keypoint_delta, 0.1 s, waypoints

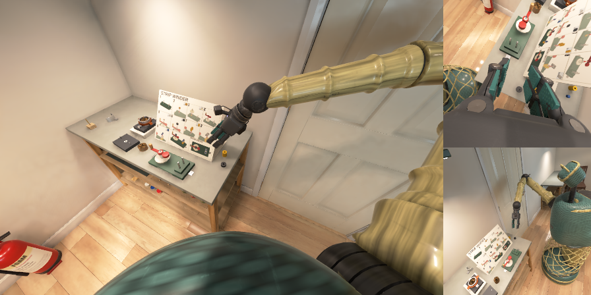R -23 394 444, -56 81 16, 28 0 96, 40. Base. Camera 635, 0 71 70, 100 0 0

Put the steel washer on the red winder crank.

R536513566500499499501500499 B500500500
